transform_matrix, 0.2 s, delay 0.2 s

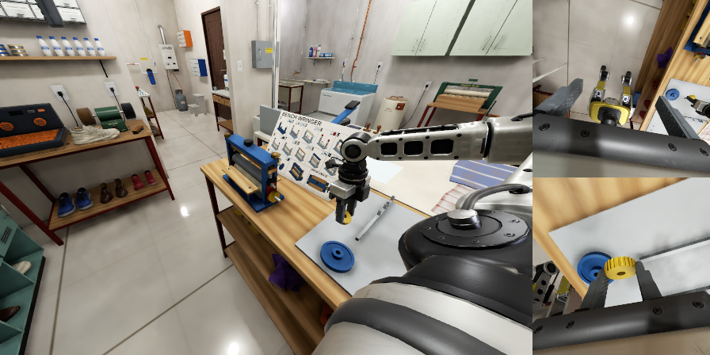R 241 -472 111, -13 1 -99, -9 -100 0, 40. L 403 15 531, 0 0 -100, 0 -100 0, 110. Base. Head -40 34. Camera 108 -57 497, 63 -53 -56, -64 -77 0
right matrix: 0.988 -0.090 -0.129 0.241 -0.090 -0.996 0.007 -0.472 -0.129 0.004 -0.992 0.111; gripper: 0.040
left matrix: 1.000 0.001 0.001 0.403 0.001 -1.000 -0.001 0.015 0.001 0.001 -1.000 0.531; gripper: 0.110
base: 0.000 0.000 0.000
head: -0.698 0.600

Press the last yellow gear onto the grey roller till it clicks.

right matrix: 0.979 -0.078 0.186 0.296 -0.074 -0.997 -0.029 -0.452 0.188 0.015 -0.982 0.109; gripper: 0.030
